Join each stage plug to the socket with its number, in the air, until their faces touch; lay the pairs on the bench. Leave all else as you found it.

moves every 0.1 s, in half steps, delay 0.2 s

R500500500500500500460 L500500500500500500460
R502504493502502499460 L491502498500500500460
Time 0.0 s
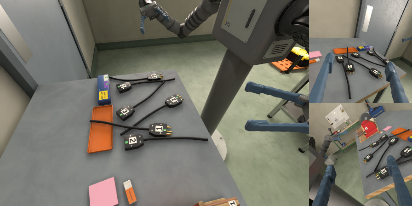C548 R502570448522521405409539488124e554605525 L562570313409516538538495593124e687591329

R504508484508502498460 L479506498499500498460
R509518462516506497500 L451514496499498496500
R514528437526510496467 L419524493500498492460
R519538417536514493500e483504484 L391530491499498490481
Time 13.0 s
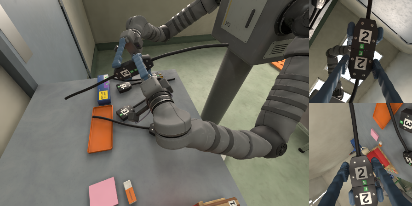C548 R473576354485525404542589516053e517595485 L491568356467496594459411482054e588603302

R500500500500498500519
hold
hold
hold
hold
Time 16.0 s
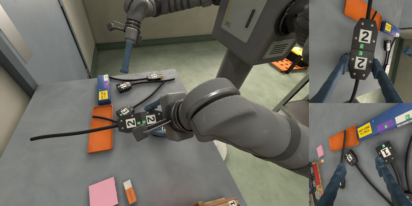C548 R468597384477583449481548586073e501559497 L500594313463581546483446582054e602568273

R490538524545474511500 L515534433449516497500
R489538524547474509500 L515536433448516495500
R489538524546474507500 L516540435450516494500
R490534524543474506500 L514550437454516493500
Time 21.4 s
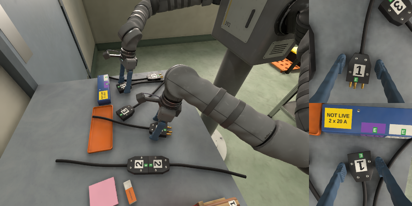C548 R462625390478597487453501588073e497554479 L503625327475597504515500599073e588573279

hold
R500500500500500500460 L500500500500500500460
R500500500500500500460 L500500500500500500460
R500500500500500500460 L500500500500500500460
L500500500500500500460
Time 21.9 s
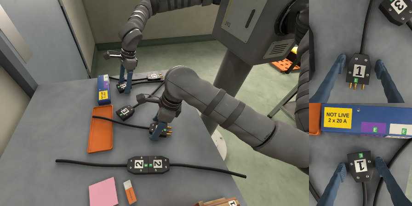C548 R462625391478597487453501588073e497554480 L503625327475597504515500599069e588573279

R500500500500500500460 L500500500500500500460
R500500500500500500490 L500500500500500500490
R500498500501500502490 L500498500500500500490
R500490500501500502490 L500488500500500500490
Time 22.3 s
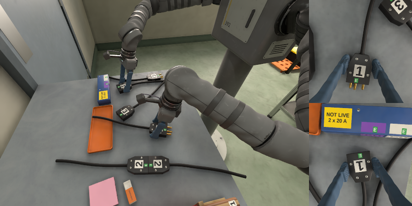C548 R462625391478597487452501588054e497554480 L503625327475597504515500599053e588573279

R500474500 L500474500
R500446500 L500442500
R504418499498502499500 L500412500
R511406495490504495500 L500384500
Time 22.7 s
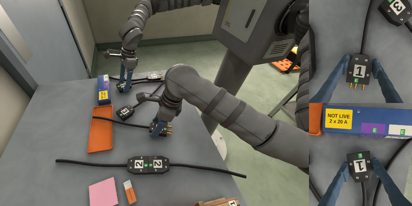C548 R462622391477596487453500588054e496552480 L503622328475597504515500599053e588571279

R522408491481506493500 L501374502504498501500
R535424485469510488500 L498386507509492503500
R544438480461512487500 L493410512518486505500
R549452477456514484500 L489440518526478509500
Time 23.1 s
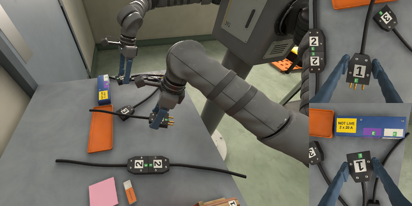C548 R466607389480595478456511589054e496547484 L502602328473596506513498599053e585563277

R554458477455516482500 L485462521533472511500e518534503
R554458477454514480500 L485476526538470514500
R554456477454514478500 L485482526539470513500
R553456476453512477500 L483484526539470511500
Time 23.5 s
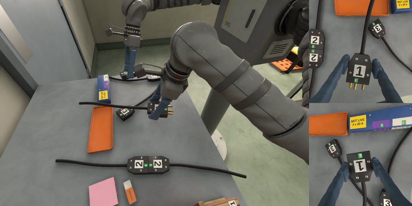C548 R474600385486589457466537587054e499554494 L500595331466592518499481598053e586566277

R553456476455512476500 L483484526541470511500
R554456477455512474500 L483484526542470508500
R554456477455510474500 L483484526544472508500
R554456479456510472500 L483484526543472506500
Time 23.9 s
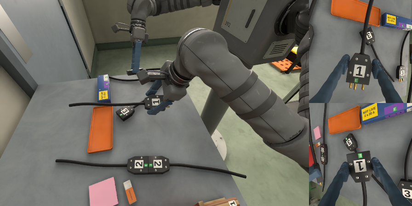C548 R482594382492579439476558578054e503563501 L498593335458586529487462592053e591574279

R554456477456508472500 L485484526545474503500
R554456477457508469500 L485484526545474503500
R554456477457506469500 L485482526547476503500
R554456479457504469500 L485484526546476501500
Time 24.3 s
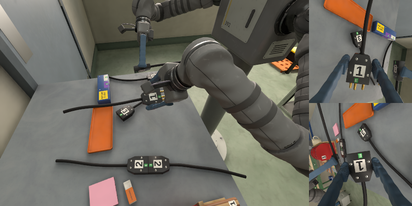C548 R490587379500563423491577563054e509573506 L495591339451576542475441577053e594582282

R554456479459502467500 L485482526548478500500e514566546
R554456479459502467500 L485482526548480498500e509566550
R554456479460500466500 L485482526548482498500
R554454479460500464500 L485484526549482496500
